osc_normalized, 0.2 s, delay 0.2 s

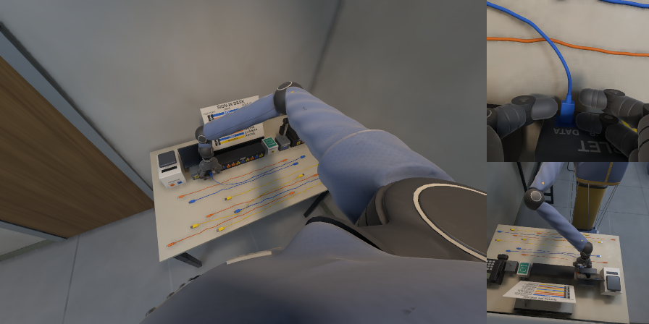R 755 -61 27, 4 4 -100, -6 100 4, 22, tips 0 -24 159, 15 22 160, -15 21 160. Base. Camera 128 -34 938, 56 -23 -79, -38 -92 0

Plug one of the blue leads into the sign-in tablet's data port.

[-0.003, 0.010, -0.003, 0.000, 0.000, 0.000, 0.69, 0.000, 0.000, 0.000, 0.000, 0.000, 0.000, 0.000, 0.000, 0.000, 0.000, 0.000, 0.000]
